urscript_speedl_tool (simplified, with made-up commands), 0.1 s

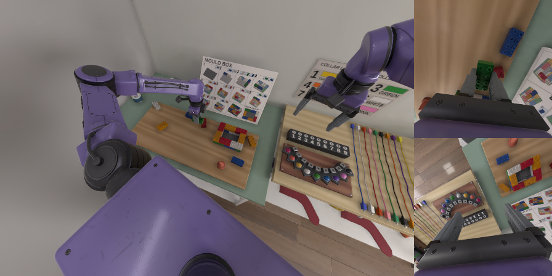R 344 349 282, 0 100 0, -79 0 62, 94. L -52 611 490, -1 100 0, 33 1 94, 31. Base. Head 38 59. Camera 704, 0 86 51, 100 0 0

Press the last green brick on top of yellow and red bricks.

right: speedl(in_tool([0.000, 0.000, 0.000, 0.00, 0.00, 0.00]), a=5)
right: rq_move(0)
left: speedl(in_tool([-0.213, 0.051, -0.014, 0.00, -0.02, 0.06]), a=5)
left: rq_move(255)
set_base([0.000, 0.000, 0.00])
set_head([0.00, 0.00])
